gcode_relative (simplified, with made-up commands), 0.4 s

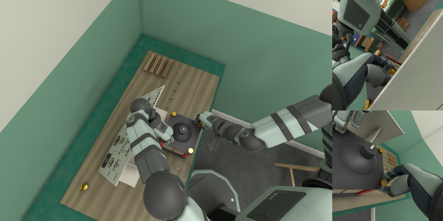R 468 -20 192, 7 0 -100, 100 -1 7, 14, tips 12 24 104, 20 51 106, 5 52 106, -8 35 48. L 497 153 191, -5 -4 -100, 88 47 -7, 15, tips 13 -25 104, 20 -53 105, 6 -53 105, -8 -35 48. Base. Camera 388 274 880, 28 -27 -92, -53 -85 8

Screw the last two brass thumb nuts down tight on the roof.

T1 G91 G1 X-1.1 Y1.0 Z0.3 A0.0 B0.1 C-18.6 S0.6
T1 M100 (index) -0.2 -1.0 -0.4
T2 G91 G1 X0.3 Y-0.3 Z-0.2 A-0.1 B0.2 C-18.4 S0.2
